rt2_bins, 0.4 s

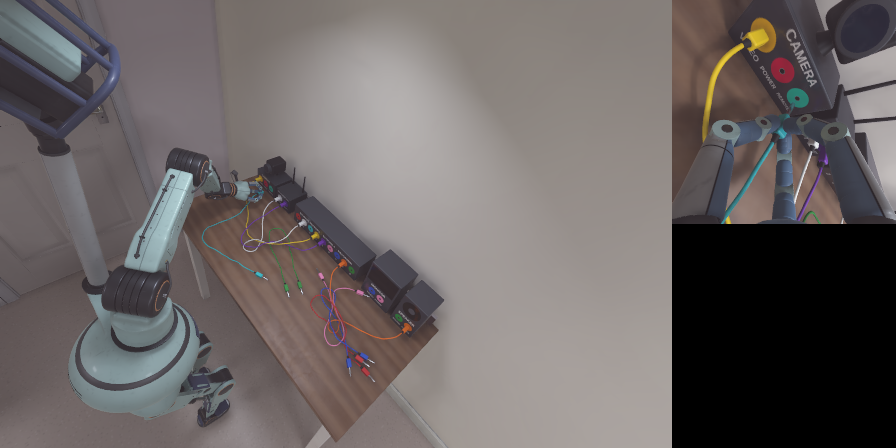R 591 394 858, 88 -2 -48, 23 -87 44, 7, tips 0 -13 145, 7 4 143, -12 7 146. Base. Camera -31 -554 1889, 56 41 -72, 72 -67 18

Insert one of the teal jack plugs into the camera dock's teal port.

0 130 128 127 128 127 127 255 128 128 128 130 129 129 126 127 129 128 128 128
